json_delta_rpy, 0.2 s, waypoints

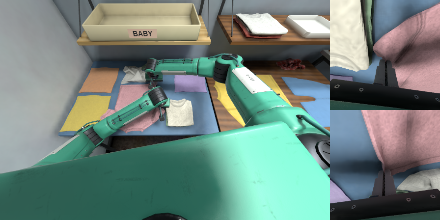R 708 -51 36, 33 -7 -94, 18 98 -1, 2. L 490 -50 53, 34 -6 -94, 18 98 0, 2. Base. Camera 122 -12 647, 49 -9 -87, -18 -98 0

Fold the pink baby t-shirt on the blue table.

{"right": {"position": {"x": -6.5, "y": -7.9, "z": 3.9}, "rotation": {"roll": 0.0, "pitch": 0.1, "yaw": 0.0}, "grip": 0.00}, "left": {"position": {"x": -6.4, "y": -7.0, "z": 6.1}, "rotation": {"roll": 0.1, "pitch": 0.0, "yaw": 0.0}, "grip": 0.00}}
